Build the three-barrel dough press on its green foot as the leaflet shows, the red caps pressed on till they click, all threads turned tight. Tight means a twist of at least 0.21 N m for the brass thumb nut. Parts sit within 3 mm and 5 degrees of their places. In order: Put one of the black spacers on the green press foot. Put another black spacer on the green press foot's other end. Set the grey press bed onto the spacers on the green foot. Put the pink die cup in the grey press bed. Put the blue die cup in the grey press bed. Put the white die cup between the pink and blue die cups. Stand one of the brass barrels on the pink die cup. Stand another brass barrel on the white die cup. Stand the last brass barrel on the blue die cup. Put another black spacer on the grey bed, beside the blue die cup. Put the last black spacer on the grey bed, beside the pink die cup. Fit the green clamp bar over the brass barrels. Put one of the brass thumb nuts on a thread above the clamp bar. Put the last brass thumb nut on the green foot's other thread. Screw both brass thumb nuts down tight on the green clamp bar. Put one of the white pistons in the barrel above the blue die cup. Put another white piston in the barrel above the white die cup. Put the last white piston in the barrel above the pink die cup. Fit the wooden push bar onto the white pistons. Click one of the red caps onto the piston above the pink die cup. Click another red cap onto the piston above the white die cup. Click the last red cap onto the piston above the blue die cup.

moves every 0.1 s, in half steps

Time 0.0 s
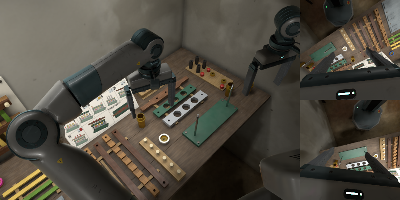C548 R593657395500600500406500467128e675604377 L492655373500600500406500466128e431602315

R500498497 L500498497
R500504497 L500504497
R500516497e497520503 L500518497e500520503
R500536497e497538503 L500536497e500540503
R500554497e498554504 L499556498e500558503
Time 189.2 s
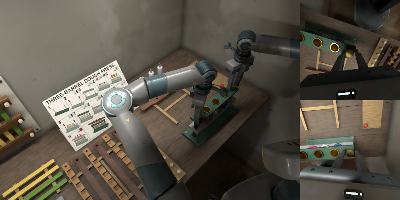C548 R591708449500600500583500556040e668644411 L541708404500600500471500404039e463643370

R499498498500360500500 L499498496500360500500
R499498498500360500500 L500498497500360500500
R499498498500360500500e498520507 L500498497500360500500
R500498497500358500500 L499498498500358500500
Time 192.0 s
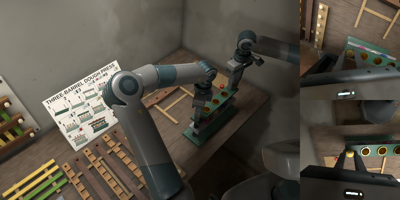C548 R591708449500600500411500454031e668656415 L541708404500600500541500591031e472617360

R500498497500628500500 L499498496500634500500
R499498498500638500500 L499498496500646500500e475554523
R499498498500640500500 L499498496500650500500
R499498498500642500500 L499498496500652500500
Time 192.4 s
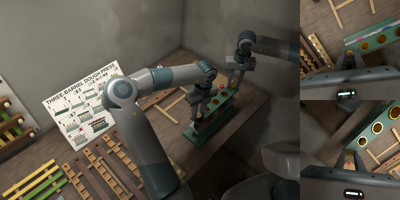C548 R591709449500600500404500527031e668653414 L541708404500600500593500536031e468625363

R499498498500642500500e495482497 L499498496500652500500
R500498497500644500500 L499498496500650500500e483554520
R500498497500644500500 L499498496500650500500
R500498497500642500500 L499498496500650500500
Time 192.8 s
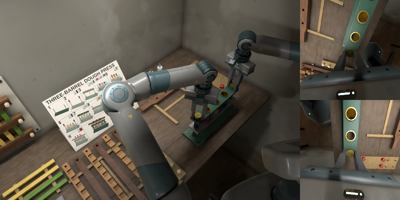C548 R591709449500600500451500587031e668650413 L541708404500600500590500456031e465633366

R500498497500642500500 L499498496500652500500e491548518
R500498497500642500500 L499498496500652500500
R500498497500642500500 L497498497500652500500
R500498497499642498500e490480498 L497498497500652500500e494544515
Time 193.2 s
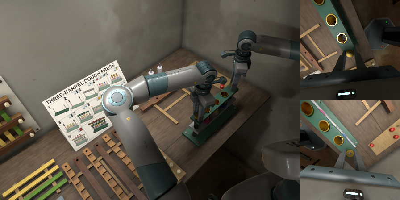C548 R591709449499600500526500596031e669648412 L541708404500600500528500404031e464640369

R500498497499642498500 L497498497500652500500
R499498498499644498500 L497498497500652500500
R499498498500644500500 L497498497500650500500
R499498498500644500500e491478495 L497498497500650500500e502538514
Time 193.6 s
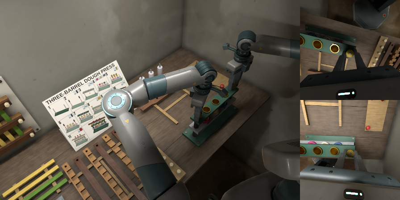C548 R591709449500600500587500549030e668644411 L541708404500600500448500415031e463647371

R499498498502642499500 L497498497500650500500
R500498497500642500500 L497498497500650500500
R500496497500642500500 L497498497500650500500
R500496497500642500500e489476493 L497498497500650500500e503534513
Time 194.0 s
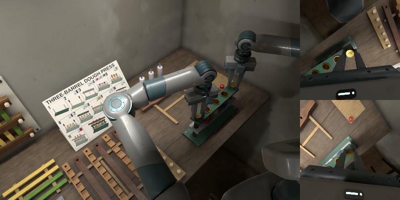C548 R591709449500600500596500474029e668641410 L541709404500600500402500481031e463652373

R500496497499642498500 L497498497500650500500
R499498496499642498500 L497498497500650500500
R499498496499644498500 L497498497500650500500
R499498496499644498500e486472493 L497498497500630500500
